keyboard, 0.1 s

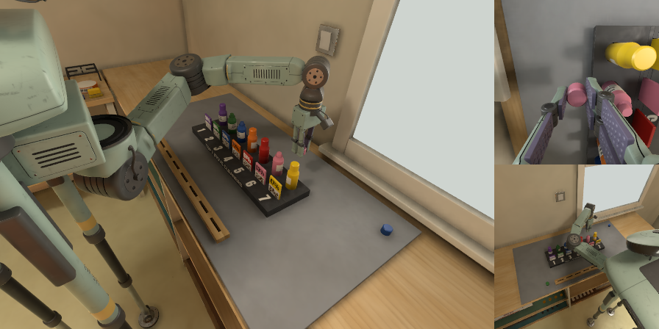R 189 474 660, 1 100 0, -84 1 -55, 25. Base. Camera 606, 1 64 77, 100 -2 0

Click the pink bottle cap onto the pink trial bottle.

> a18 r10 s3 x8
